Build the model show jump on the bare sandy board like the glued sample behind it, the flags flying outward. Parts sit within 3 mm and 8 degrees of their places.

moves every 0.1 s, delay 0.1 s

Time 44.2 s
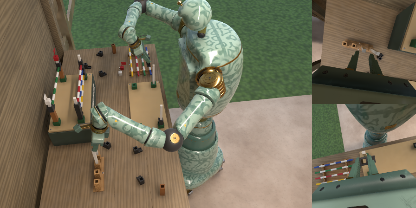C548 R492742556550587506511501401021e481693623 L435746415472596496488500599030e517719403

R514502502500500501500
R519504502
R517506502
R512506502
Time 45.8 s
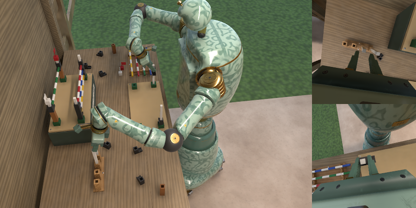C548 R499765557549587507512501401021e481706624 L434747415472596496488500599030e517719403

R500540500 L495518499
R500535501 L494522499
R500526501 L495519500
R500516500 L497512500
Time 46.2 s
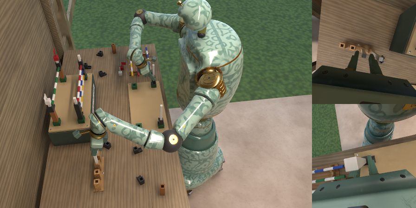C548 R499780558549587507513501401021e481713623 L432756414472596497487499599030e516723405

R500507500 L499505500
hold
hold
R501500500500500500517 L500500500500500500476
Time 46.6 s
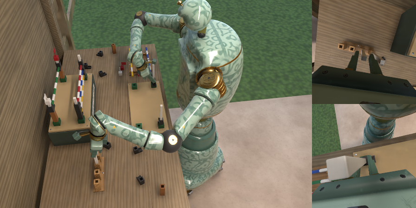C548 R499782558549587507513501401021e481714623 L431757414472596497487499599030e516724405

hold
hold
R500499500
R499498500 L501497500
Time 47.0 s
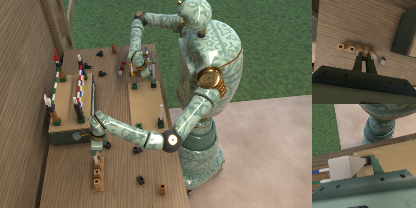C548 R499782557549587507513501401038e481714623 L431757414472596497487499599011e516724405

R495490499 L501488500
R491481500500501500500 L500477500
R486471505500504500500 L500462500
R482466511500508500500 L502451500
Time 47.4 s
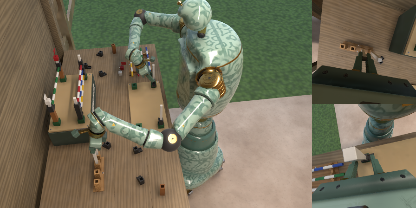C548 R496777558549587506511501401038e481712623 L431751414472596497487499599011e515722405

R484471516500513500500 L508447499500502499500
R487480518500517500500 L515450499500505497500
R489487518500519500500 L521455506500509496500
R488490518500519500500 L525460517500512495500
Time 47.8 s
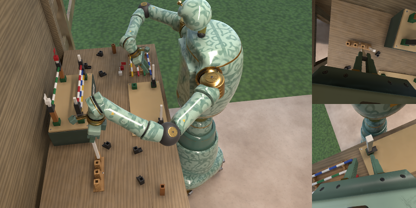C548 R489765565549587493486500401038e489705635 L437726415475597499495500600011e514707404

R488492518501518500500 L523471532500514493500
R487494519501518500500 L519481543500516493500
R487495519500518500500 L515489549500516493500e495477506
R487496519500519500500 L513493552500516493500e493475509
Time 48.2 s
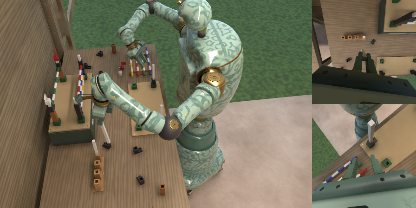C548 R483762574545587480459501409038e499705644 L445717431484599502517500599011e513697404

R487496519500519500500 L512496554499517494500e489480513
R486497520500518500500 L511499554499517495500e484490517
R486498520500518500500 L509500553499516496500e483491519
R486498519500519500500 L508500552500516497500e484488520
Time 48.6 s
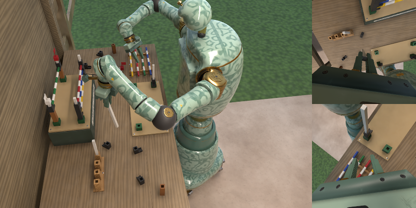C548 R477761582538587468435501424038e508705650 L450716454492600503541500591011e507691411

R486498519500519500500 L509499552500517498500e484488522
R486498520500518501500 L509499552500517499500e482493525
R486499521500518501500 L509501552500517500500e481498527
R486500520500519500500 L508503552500517500500e481502529
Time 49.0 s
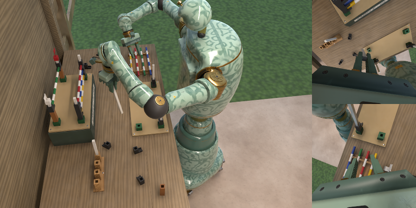C548 R471760591527587459416500445038e516705655 L454716477495600504562500578011e499687422

R485499520500519500500 L508504552501517501500e481507530
R485499520500518500500 L509506551502516502500e483510529
R485499521501518500500 L509509551503516502500
R486499521501519500500 L509510552504516502500
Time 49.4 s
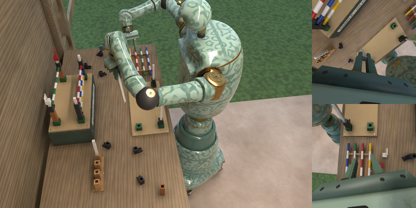C548 R464760601515587453404500471038e521705657 L458719499494600507580500560011e492691435

R486500521500519501500 L510515551505516502500
R485500521500519501500 L511517550505516503500
R485500521500518500500 L511519548505516503500
R485500521500519500500 L511522547506516502500
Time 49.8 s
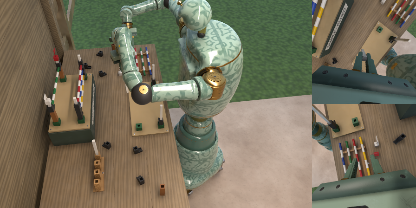C548 R459760609502587451400500496038e526705658 L462725519493599514591500542011e488698446

R485500521500519500500 L511524546507515502500
R485500522500519500500 L512526544507515502500
R486500522500518501500 L511526540506512502500
R485501522501519501500 L510524536505509501500e505533529
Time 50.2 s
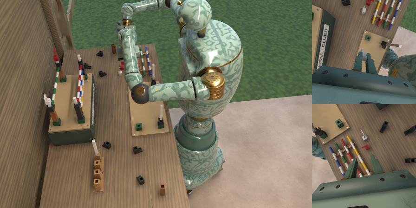C548 R452761620486587453404500527038e530704660 L467737540496597525598500518011e486715463

R485501522501519500500 L507518526503506501500
R485502522500518500500 L504512514
R486502522500518501500 L502507506
R486502522500519501500 L501502501
